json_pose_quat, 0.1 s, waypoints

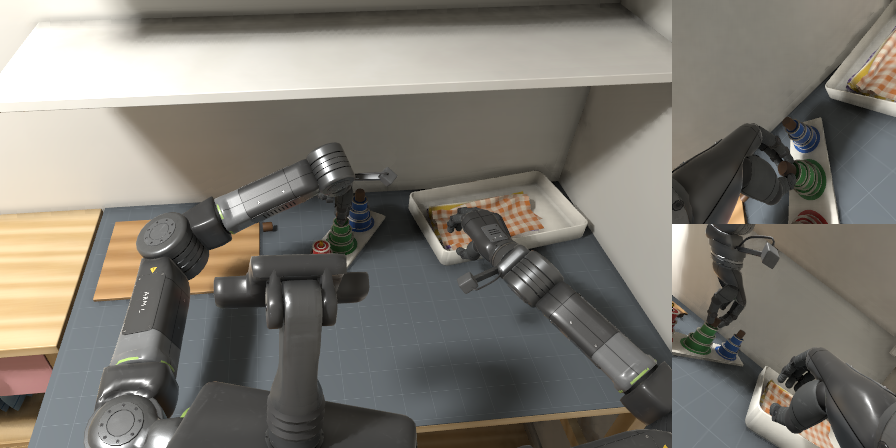R 626 -198 107, 54 30 -79, 69 38 61, 30, tips 15 24 124, 21 69 125, 4 69 125, -13 70 122, -28 72 109. L 668 43 95, 0 0 -100, -99 -12 0, 11, tips 15 -32 124, 23 -58 125, 5 -59 125, -10 -43 56, -22 -41 51. Base. Camera -198 -105 855, 73 14 -67, 19 -98 1
{"right": {"position": [0.626, -0.198, 0.107], "rotation": [0.164, 0.483, 0.814, 0.280], "gripper": 0.030, "thumb": [0.015, 0.024, 0.124], "index": [0.021, 0.069, 0.125], "middle": [0.004, 0.069, 0.125], "ring": [-0.013, 0.070, 0.122], "little": [-0.028, 0.072, 0.109]}, "left": {"position": [0.668, 0.043, 0.095], "rotation": [0.002, 0.747, -0.665, 0.001], "gripper": 0.011, "thumb": [0.015, -0.032, 0.124], "index": [0.023, -0.058, 0.125], "middle": [0.005, -0.059, 0.125], "ring": [-0.010, -0.043, 0.056], "little": [-0.022, -0.041, 0.051]}, "base": [0.000, 0.000, 0.000]}

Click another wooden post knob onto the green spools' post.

{"right": {"position": [0.626, -0.197, 0.107], "rotation": [0.166, 0.484, 0.813, 0.278], "index": [0.021, 0.070, 0.125], "middle": [0.004, 0.070, 0.125], "little": [-0.028, 0.071, 0.110]}, "left": {"position": [0.668, 0.043, 0.089], "rotation": [0.002, 0.747, -0.665, 0.003], "gripper": 0.001, "thumb": [0.018, -0.057, 0.114], "index": [0.021, -0.044, 0.119], "middle": [0.005, -0.047, 0.120], "ring": [-0.011, -0.042, 0.056], "little": [-0.021, -0.041, 0.051]}}
